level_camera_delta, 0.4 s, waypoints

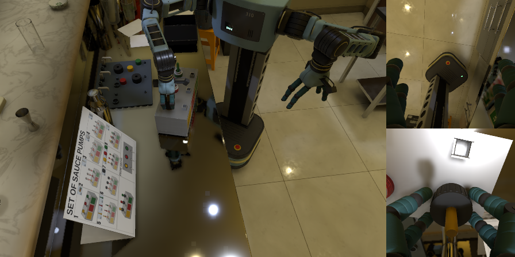R -107 837 779, 0 100 0, 3 0 -100, 43, tips 19 -30 131, 19 29 131, -19 30 131, -19 -30 131. L 381 663 633, 0 100 1, -96 0 -27, 112, tips 19 66 131, 19 -66 131, -19 -66 131, -19 66 131. Base. Camera 1000, 0 80 60, 100 0 0

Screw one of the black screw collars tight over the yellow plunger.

R500500499500509500489t500506500i500495500m500494500r500505500 L500500500 B500500500
